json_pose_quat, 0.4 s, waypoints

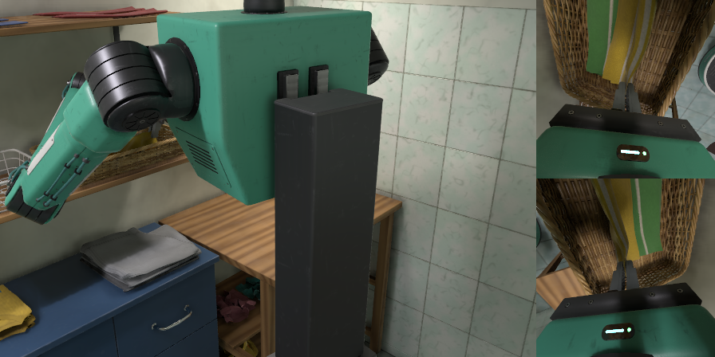R 754 -78 417, 39 8 -92, 91 16 39, 5. L 708 156 415, 38 6 -92, -91 -17 -39, 4. Base. Camera -698 550 894, 74 -55 -38, -59 -80 0
{"right": {"position": [0.754, -0.078, 0.417], "rotation": [0.126, 0.629, 0.751, 0.157], "gripper": 0.005}, "left": {"position": [0.708, 0.156, 0.415], "rotation": [0.149, -0.754, 0.626, -0.129], "gripper": 0.004}, "base": [0.000, 0.000, 0.000]}

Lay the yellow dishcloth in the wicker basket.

{"right": {"position": [0.750, -0.078, 0.412], "rotation": [0.116, 0.631, 0.754, 0.144], "gripper": 0.003}, "left": {"position": [0.704, 0.156, 0.410], "rotation": [0.138, -0.757, 0.628, -0.119], "gripper": 0.002}}
